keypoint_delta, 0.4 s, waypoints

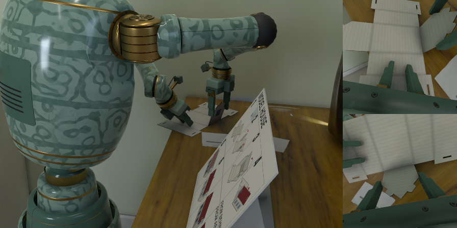R 181 507 1322, 0 100 1, 64 -1 77, 81. L 67 548 1307, 51 74 43, 64 0 -77, 26. Base. Camera 566, 1 37 93, 100 -3 0

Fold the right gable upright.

R471506524503500505496501497 L501503501502501495496501502 B500500500
